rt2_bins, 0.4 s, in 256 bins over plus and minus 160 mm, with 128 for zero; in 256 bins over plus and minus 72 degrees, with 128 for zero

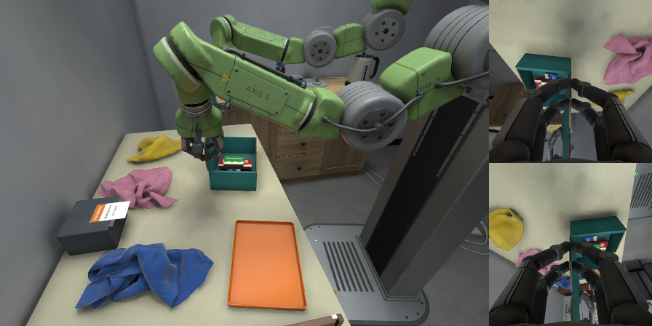R 572 -168 885, 7 42 -91, -99 14 -2, 0, tips 18 -6 146, 18 6 146, -18 7 146, -18 -6 146. L 578 96 886, 4 -42 -91, 100 8 1, 0, tips 18 6 146, 18 -7 146, -18 -6 146, -18 6 146. Base. Camera 473 572 1179, 2 -82 -57, -100 -2 0

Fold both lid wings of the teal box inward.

0 115 132 128 130 125 93 255 128 128 128 128 128 128 128 128 128 128 128 128 115 125 128 126 125 164 255 128 129 128 128 128 128 128 128 128 128 128 128 128 128 128
